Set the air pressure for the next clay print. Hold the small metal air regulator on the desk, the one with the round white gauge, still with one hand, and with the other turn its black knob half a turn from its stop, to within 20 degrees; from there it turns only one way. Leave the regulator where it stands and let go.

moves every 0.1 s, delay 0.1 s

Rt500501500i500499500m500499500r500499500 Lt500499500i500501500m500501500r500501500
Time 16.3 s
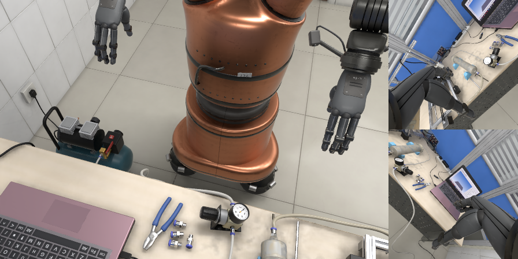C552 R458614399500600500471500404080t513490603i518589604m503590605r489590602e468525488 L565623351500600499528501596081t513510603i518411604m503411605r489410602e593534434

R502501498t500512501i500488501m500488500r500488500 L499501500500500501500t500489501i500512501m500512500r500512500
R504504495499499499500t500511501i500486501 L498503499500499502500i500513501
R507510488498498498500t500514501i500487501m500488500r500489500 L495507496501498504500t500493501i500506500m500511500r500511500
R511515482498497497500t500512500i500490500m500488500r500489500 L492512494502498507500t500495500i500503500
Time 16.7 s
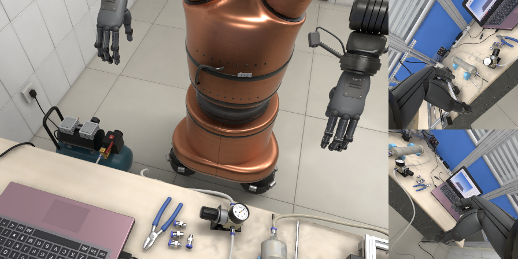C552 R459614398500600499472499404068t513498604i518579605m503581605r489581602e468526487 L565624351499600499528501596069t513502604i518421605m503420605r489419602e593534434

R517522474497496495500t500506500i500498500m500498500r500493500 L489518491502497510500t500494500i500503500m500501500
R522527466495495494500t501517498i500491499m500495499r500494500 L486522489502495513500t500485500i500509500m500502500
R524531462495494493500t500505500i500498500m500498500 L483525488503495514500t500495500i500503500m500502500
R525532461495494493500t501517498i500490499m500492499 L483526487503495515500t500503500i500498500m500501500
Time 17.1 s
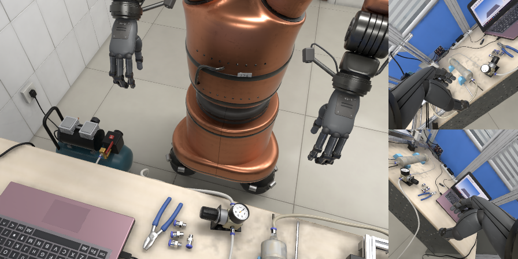C552 R467625385509599494478496402043t513514604i518568605m503572605r490570602e471529473 L558632346482598502522502598052t513491605i518428605m503424605r490424602e596540427

R525532461494495493500t500494500i500502500m500498500 L483526487502495515500
R526531460494494493500i500502500 L483526488502495515500m500499500
R525532460494494493500t499490501 L483526488503495515500
R524533460494494492500 L482526488503495515500
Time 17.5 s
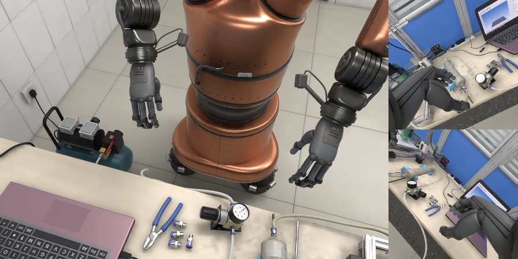C552 R478637370519598489485491401040t513514604i518567605m503568605r490569602e477539452 L551642341464593503515502599059t513496605i518425605m503425605r490424602e602553416

R525533460494494493500e504541463 L482526487503494515500
R525532460494494493500e504544466 L482526487502494515500
R526532461494494493500e501547470 L483526488502495514500
R524532462495494493500e499550474 L483526489503495514500
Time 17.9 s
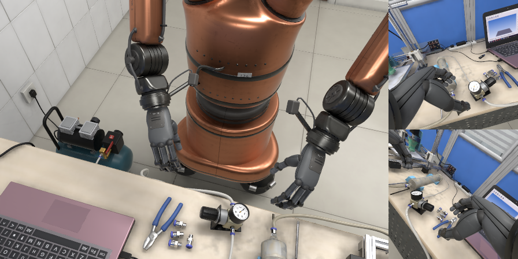C552 R491654350532593483494484402046t512510605i518568605m503569605r490569602e479557436 L542655335442581503506501600060t513497605i518425605m503424605r490424602e607570408

R521528466495495493500 L484523490502495513500
R518522472496496494500 L487518492501496511500
R513515479497497496500 L491513494501498508500
R508510487498499498500 L495509497501499505500
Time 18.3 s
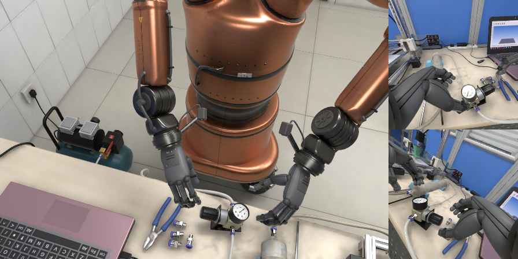C552 R499664338541589480499479402046t512510605i518568605m503569605r490569602e478577427 L536663331429571501500498600060t513497605i518425605m503424605r490424602e610589404

R504505493498500499500 L497504499
L499501500500499501500
hold
hold
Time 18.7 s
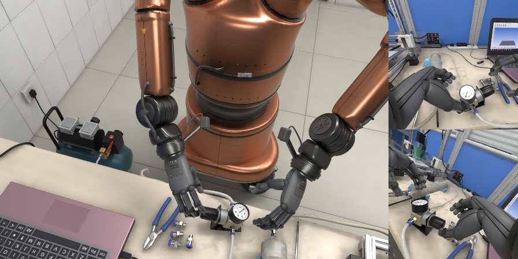C552 R502667334543588479500476403046t512510605i518568605m503569605r490569602e479583425 L534666330426567501499497600060t513497605i518425605m503424605r490424602e611595404

R500500500501500500500 L500500500
R502504498505501500500 L497503500
R503508495509502499500t500502500r500498500 L493506501r500502500
R504511493512503499500t500506499i500497500m500499500 L491509501t500494500i500503500m500502500
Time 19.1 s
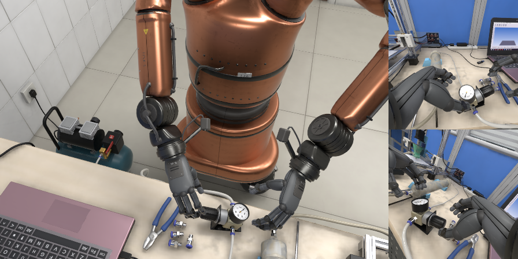C552 R502668334543588481499479402046t512510605i518568605m503569605r490569602e479584425 L534666330426567501499497600060t513497605i518425605m503424605r490424602e611596404

R505514493514505499500t500504500m500496500r500496500 L490511500t500496500i500504500m500504500r500504500
R508514494515505499500t500506499i500496500m500498500 L488511500t500494500m500502500
R508514496515505498500t500501500i500499500r500498500 L487511501t500500499i500501500m500501500r500501500
R506512498513505499500t500502500i500498500m500499500r500497500 L489508501t500497500i500502500m500501500r500503500
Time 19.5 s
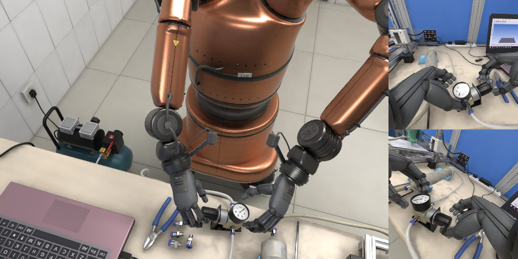C552 R504673331543590496494499400038t513515604i518565605m503566605r490566602e491592422 L529671330426567501499497600052t513493605i518428605m503427605r490427602e607599402

R504508500509504499500t501513498i500492499m500496500r500495500 L493505500t501485498i500509499m500506499r500506500
R503503500t500504500i500495500r500495500 L497503500t500495500i500505500m500505500r500505500
R501501500t500503500i500495500m500496500r500494500 Lt500496500i500505500m500505500r500505500
R500500500500500500500t500495501i500501500m500496500r500494500 Lt499504500i500500501m500505500r500505500
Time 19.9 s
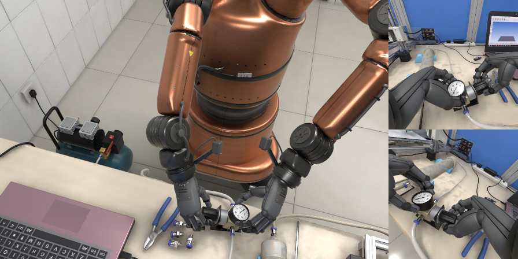C552 R506677331545589506489513401027t513522604i518560605m503564605r490561602e496601421 L526673330426567501499497600040t513485604i518434605m504431605r490432602e604601401

Rm500496500r500494500 L500500501m500505500r500505500
R500500501m500496500r500494500 Lt500495500i500503500m500501500
Rm500496500r500494500 Lt501480496i500511498m500504499r500502500
Ri500501500m500496500r500494500 Lt503468491i500518496m500508498
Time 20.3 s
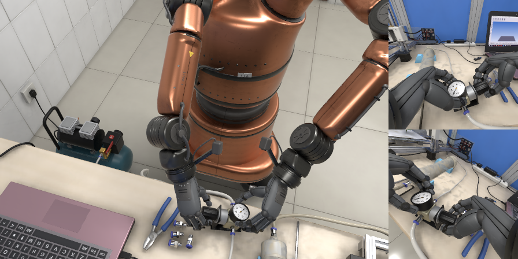C552 R506677331544589507489513401029t513518604i518561605m503559605r490554602e496601421 L526674330426567501499497600040t512487604i518434606m504435605r490437602e604601401

Rm500498500r500494500 Lt502476493i499514497m500508498
Rt501514497i500494499m500498499r500504500 Lt503476493i499517496m500510498r500502500
Rt502527492i499486497m500494498 Lt503475493
Rt503534485i499481494m500491496 Lt504473491i499519495m500511497
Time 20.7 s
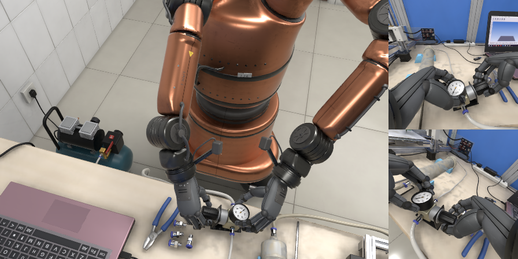C552 R506677331545589506489513401023t513522604i518559605m503557605r489551603e496601421 L526674330426567501499497600035t512482604i518435605m503434605r490439602e604601401

Rt502522492i500487497m500492497 Lt503472491
Rt502522492i500486496m501490496r500498500 L500500500t503471490
Ri500485496m501489496 Lt503470490
Rt503523491 L500501500t503469489i500519495
Ri499484495
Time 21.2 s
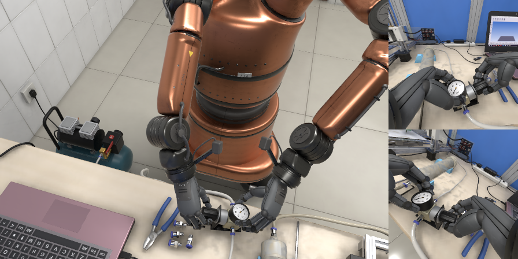C552 R506677331545589506489512401021t513524604i518558605m503557605r490553603e496601421 L526674330426567501499497600035t512483604i517436605m503435605r490440602e604601401

Rt503524490 Lt504466487i500521495m501511498
Rt503525490m500489496 Lm501511497
Rt503526490i500483495m500488496
Rt503526489 Lm500512497
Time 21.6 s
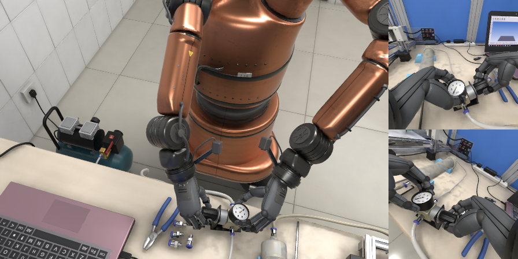C552 R506677331545589506489512401021t513524604i518558605m503557605r490552603e496601421 L526674330426567501499497600035t513482604i519435605m504435605r490440602e604601401

Rt503527488 Li498522494
R500500500496499500500t504528488i499482494m501488495
R500500501491497501500
R500500502488496501500t504529487
R500500502487496501500t503530486i499480493m501487494
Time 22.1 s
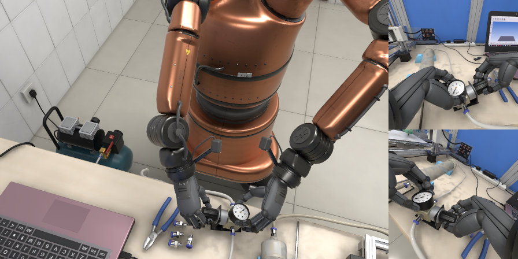C552 R506677331544590502491506401020t514524604i518558605m503557605r490552603e495598421 L526674330426567501499498600035t513482604i517435605m503435605r490440602e604601401

R501500502486496501500
R501500502486495501500t501529487e462499505
R502499502486495501500
R502499501484494502500e475508504
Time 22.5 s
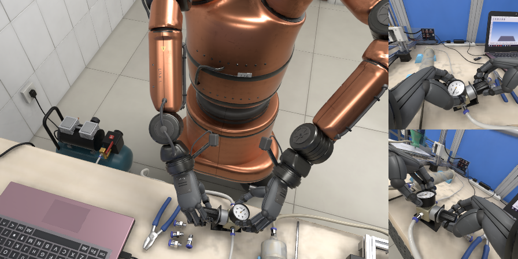C552 R506678332544589487497487401020t515525603i518559605m503557605r490552603e483594423 L526674330426567501499498600035t513482604i517436605m503435605r490440602e604601401

R502500501481493502500
R501500502479493502500
R500500502479493502500
R500501502473492503500
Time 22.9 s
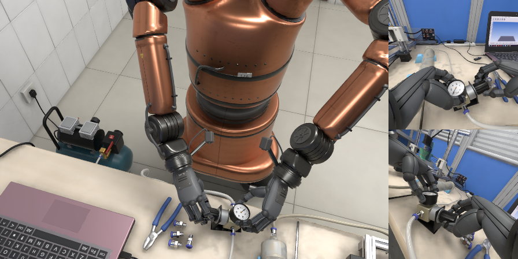C552 R506678332544584469506463407020t514525603i518559605m503557605r490552603e475597424 L526674330426567501499498600035t512482604i517436605m503435605r490440602e604601401

R500502502466490503500
R499502503464489503500
R499502503466489502500
R500501502474492501500
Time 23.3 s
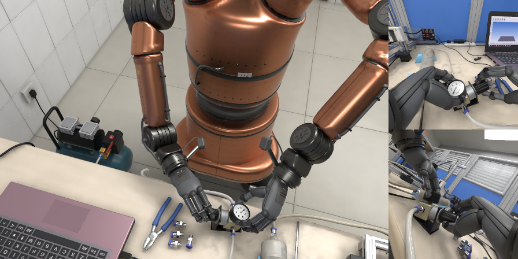C552 R506678332546569445517432429020t514525603i518558605m503557605r490552603e473611425 L526674330426567501499498600035t512482604i517436605m503435605r490440602e604601401

R500500502484495501500t500525490i499482494m501488495
R501498501495498500500t500511497i499492498m501495498
R501498500504501499500t500499500i500501500m500501500r500501500
R501497499514505499500t500498500i500503500m500503500r500503500
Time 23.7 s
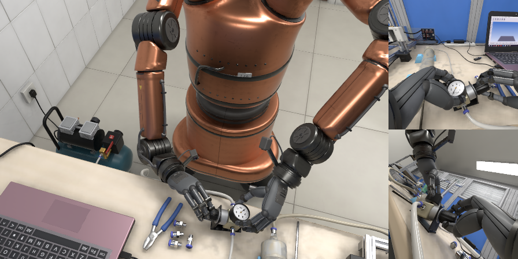C552 R506678332552551431525414455021t514524604i518558605m503557606r490552603e475625428 L526674330426567501499498600035t512482604i517436605m503435605r490440602e604601401

R501497498523508498500t501497500i500505500m500505500r500505500
R501496498533510497500t500491500i500509500m500508500r500513500
R501497498539512497500t500490500i500505500 Lt503466487m501512497
R501498498533510498500t499493500
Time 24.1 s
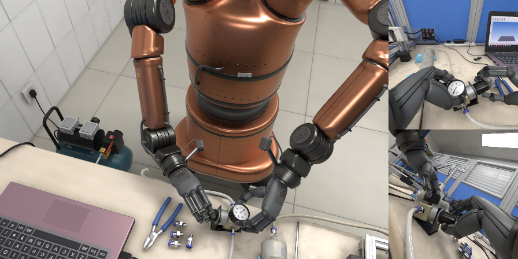C552 R506678332548566442518428433029t514520604i518562605m503561606r490556603e473608425 L526674330426567501499498600035t513482604i517435605m503435605r490440602e604602401

R501499499522507499500t499498500m500501499
R500499499516505499500i499499500
R500499499514504499500
R500499498513504499500
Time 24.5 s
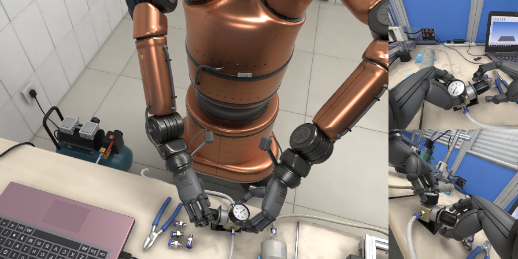C552 R507678332544585470505465407041t513513604i518566605m503566605r489566603e475597424 L526674330426567501499498600035t513482604i517435605m503435605r490440602e604601401

R500500498513504499500e510496498
R500500498513504499500t500501500r500498500
R500500499513505499500t500507500i500496500m501499500
R499500499514505499500t500501500i500499500m501500500
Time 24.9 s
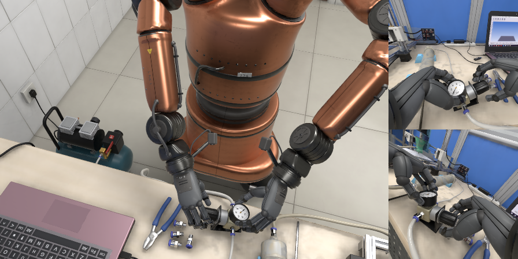C552 R506678331543589484499483401040t513513604i517565605m503566605r490566603e480595423 L526674330426567501499498600035t513482604i517435605m503435605r490440602e604601401

R499499498515505499500t500509499i500495499m500498500e542507495
R501499498515505499500t500499500i500499500r500497499
R501498498513505499500t500509499i500495499m500498500
R499499499509504499500t501516496i500490498m500495499r500495500
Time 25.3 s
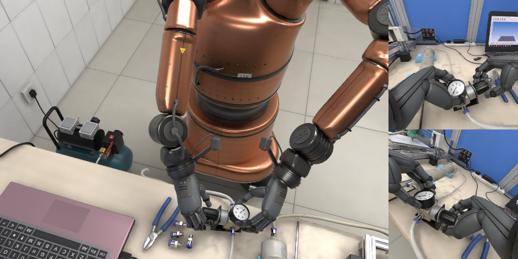C552 R506678331544590499493502400032t513518604i517562605m503565605r490564603e495598422 L526674330426567501499498600035t513482604i517435605m503435605r490440602e604602401

R499500500505502499500t502528491i500484496m500492498r500496500
Rt503529488i500481495m500491498
Rt503528487i499479493m500491498r500497500
R500501500t503528487i499477493r500496500
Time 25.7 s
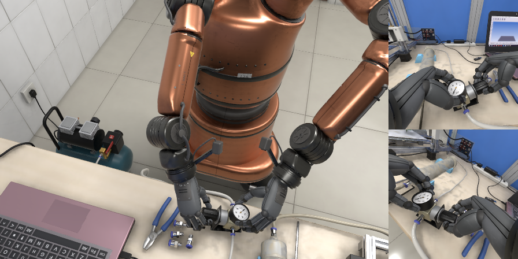C552 R506677331545589507489513401021t513526603i518560605m503560604r490559602e497602421 L526674330426567501499498600035t513482604i517435605m503435605r490440602e604601401

R500501500t503529486m501491497r500496500
hold
hold
R500501501494498500500
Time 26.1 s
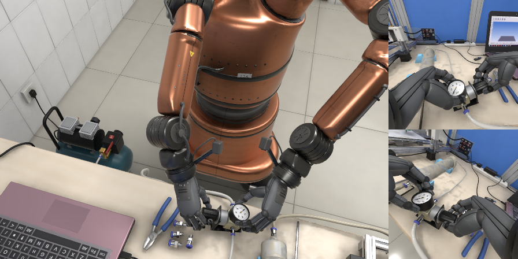C552 R506677331545589507489513401020t513526603i519559605m504559604r490555602e497601421 L526674330426567501499498600035t513482604i517435605m503435605r490440602e604601401

R500501502489496501500
R500502502487496501500
R501502502486495501500
R501501502485495501500e463494504
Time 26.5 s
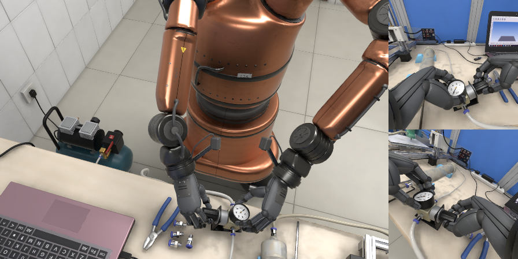C552 R506677331544590499492503400020t515526603i519559606m504559605r490554602e493596422 L526674330426567501499498600035t513482604i517435605m503435605r490440602e604601401

R501501502485495501500t501528487i498476491
R502501502484494502500e471506504
R502501502482494502500
R501501502479494502500
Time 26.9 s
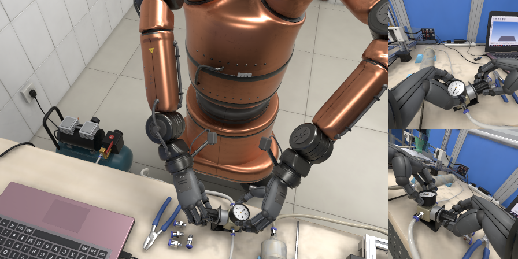C552 R506677332544588481501478402020t515527603i516560606m503560605r490554602e479595423 L526674330426567501499498600035t513482604i517435605m503435605r490440602e604601401

R500501501478493502500 Lt502466486
R500501501473492502500
R500502502466490502500
R499502502464489502500
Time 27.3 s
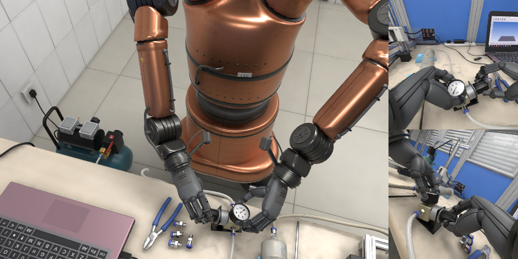C552 R506678332545579458511448415020t515527603i516560606m503560605r489554602e476601424 L526674330426567501499498600035t512482604i517435605m503435605r490440602e604601401

R499502502466489502500t500527487m500490496
R500501502473492502500
R500500501482495501500t500525489i501478492m501491497
R500499500493498500500t500512497i501490498m501496499
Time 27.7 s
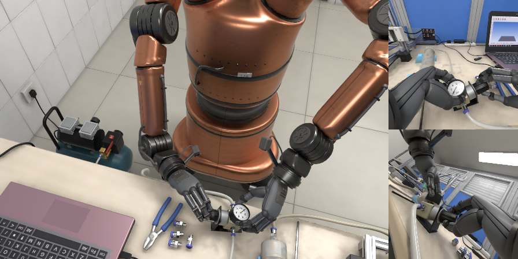C552 R506678332551555434524417450020t514527603i516559605m503560605r489554602e475621427 L526674329426567500499498600035t512482604i517435605m503435605r490440602e604601401

R500498500503501499500t501500500i500501500m501500500
R501497499513505499500t500498500i499503500m500503500r500503500
R501497498522508498500t500497500i499505500m500505500r500505500
R502497497532510497500t500490500i500508500m500508500r500510500
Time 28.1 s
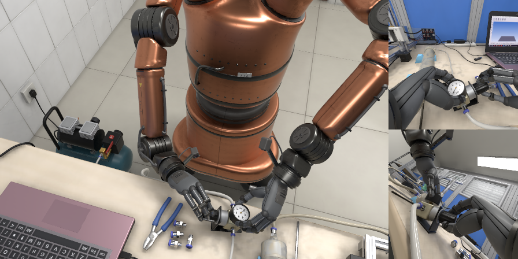C552 R506678332550556434523418448024t514523604i516560606m504561605r490555602e475619426 L526674329426567501499498600035t512482604i517435605m503435605r490440602e604601401

R502497497540512497500t499489500i501504500m500503500r500509500
R501497498535511498500t499490500i502502500
R500498499524507499500t499496500m500499500r500503500
R499500499516505499500t499500501i501499500
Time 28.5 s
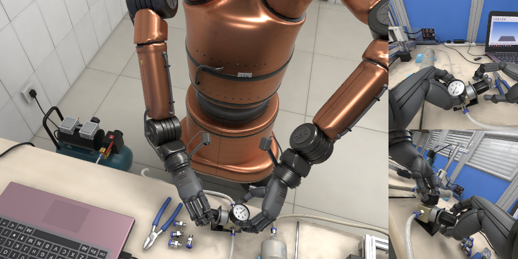C552 R507677332544581461509453412041t513513604i517566606m503566605r489565602e476599424 L526674330426567501499498600035t512482604i517435605m503435605r490440602e604601401

R500499499514504499500e506492499
R501499499514504499500
R500499499514504499500t500501500
R499500498514505499500t500503500i500498500m500499500r500498500
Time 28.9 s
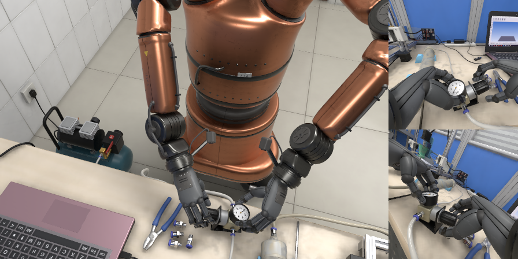C552 R506678332543587478502475403040t513512605i518566606m503566605r489566602e478596423 L526674330426567501499498600035t512482604i517435605m503435605r490440602e604601401

R499500498514505499500t500509498i500494499m500497499
R500500498515505499500t500504500i500498500m500499500e540502495
R500499498515506498500t500501500i500499500m500499500r500499500
R501499499514505498500t500501500i500499500r500497500
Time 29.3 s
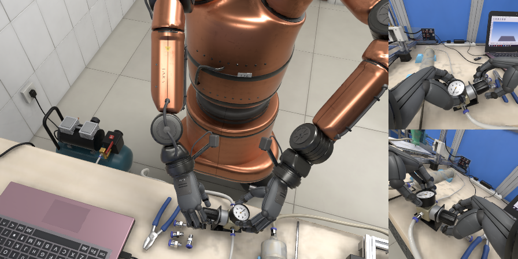C552 R506678331543590491496492400033t513518604i517562605m503564605r489564602e489595422 L526674329426567501499498600035t512482604i517435605m503435605r490440602e604601401

R499500499512504499500t501508499i500494499m500497500r500495500
R500500499508503500500t500504500i500495500m500496500r500495500
Rt500503500i500501500m500496500r500495500
Rt499497500i500501500m500496500r500495500
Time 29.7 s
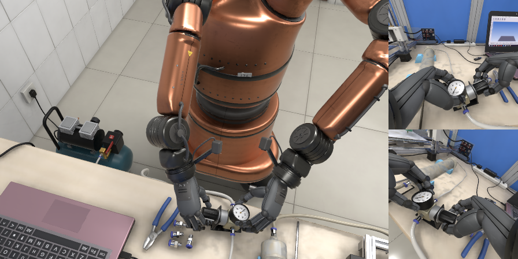C552 R506677331544590506490511401027t513521604i518560605m503562605r489561602e496601421 L526674330426567501499498600035t512482604i517435605m503435605r490440602e604601401

Ri500501500m500496500r500495500
Rt500498500m500496500r500495500
Rt501508499i500496500m500499500r500499500
Rt502522494i500488497m500495498r500501500
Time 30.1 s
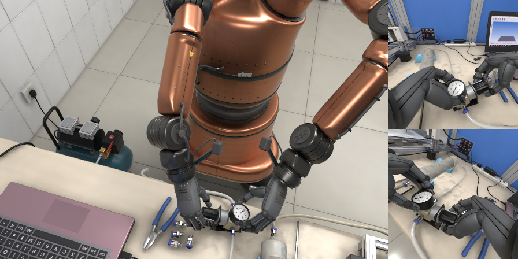C552 R506678331544589506489512401027t512520604i518561605m503558605r489554602e496601421 L526674330426567501499498600035t512482604i517435605m503435605r490440602e604601401

Rt504532486i499481494m500492496r500502500
Rt503526489i499484495m500492497
Rt503527489i499482495m500490497r500499500
Rt503527488i500481494
Rt503528487
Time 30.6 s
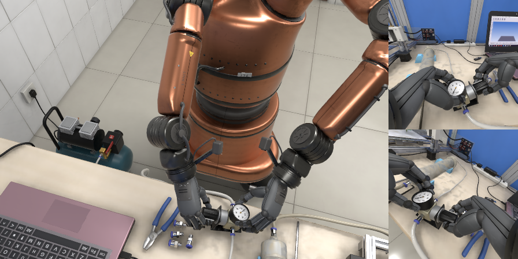C552 R506678331544589506489512401021t513525604i517559605m503558605r489555602e496601421 L526674330426567501499498600035t512482604i517435605m503435605r490440602e604601401

Rt503529487m501490496
Rm501489496
Rt504530486i499480493
hold
Rt504531485
R500499500497499500500
R500499501493498500500
R500500502489497500500
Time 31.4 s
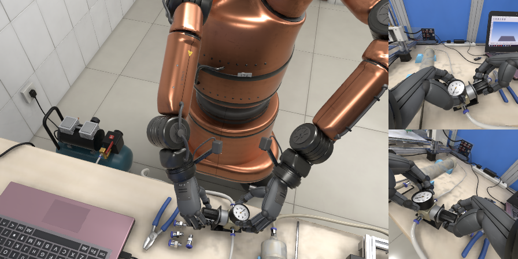C552 R506678331544590505489511401020t513525604i519559605m503558605r489554602e496600421 L526674330426567501499498600035t512482604i517435605m503435605r490440602e604601401

R500500502486495501500
R501500502485495501500
R501499501485495501500t502529486i498478492m501488495
R501499502485494502500e472501504
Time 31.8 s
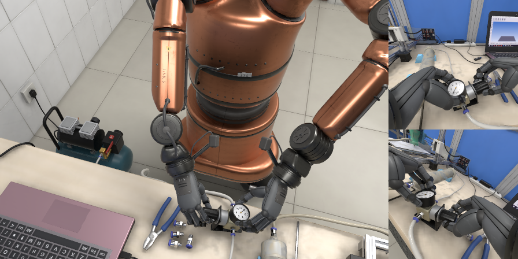C552 R506678332544589489496490401020t514526603i518560605m503558606r489554602e488594422 L526674330426567501499498600035t512482604i517435605m503435605r490440602e604601401

R501499502484494502500e484502503
R501499501482494502500
R500500501481494502500
R500501501477493502500t501529487
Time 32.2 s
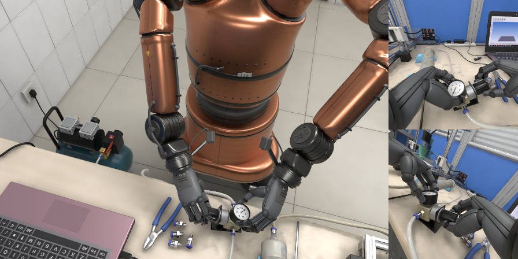C552 R506678332544586472504467406020t514526603i516560605m503558605r489554602e479595423 L526673330426567501499498600035t512482604i517435605m503435605r490440602e604601401

R499501502471491502500
R499501503468490503500
R499501502467490503500
R500501502472492502500
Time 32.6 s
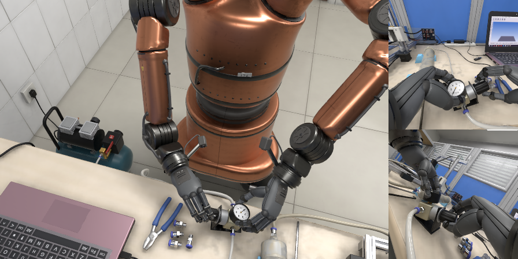C552 R506678332546570446518433428020t514526603i516560605m503558605r489554602e477605424 L526673330426567501499498600035t512482604i517435605m503435605r490440602e604601401

R500500502480494501500
R500499501488496500500
Rt500529486i501479493
hold
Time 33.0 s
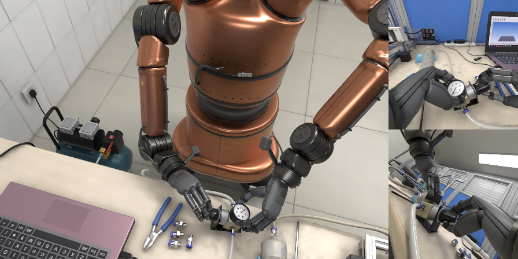C552 R506678332550556434524418449020t514526603i516559605m503558605r489554602e477619426 L526673330426567501499498600035t511482604i517435605m503435605r490440602e604601401

hold
hold
hold
hold
R500498501
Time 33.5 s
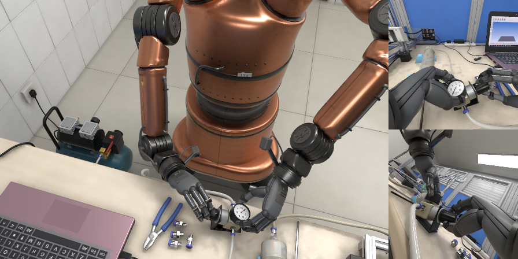C552 R506678332550555434523417449020t513526603i519559605m503558606r489554602e477620426 L526673330426567501499498600035t511482604i517435605m503435605r490440602e604601401

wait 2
Lt505466487
Rt500526489i498481494 Lt504469489i500519495m500511497
Rt500513496i499491498m500495498 L499501500t501485497i500509499m500505499
Rt500499500i500501500m500501500 L499499500t500501500i500499500m500499500
R499498501t500498500i501503500m500503500r500503500 L500498501t500502500i499497500m500497500r500497500
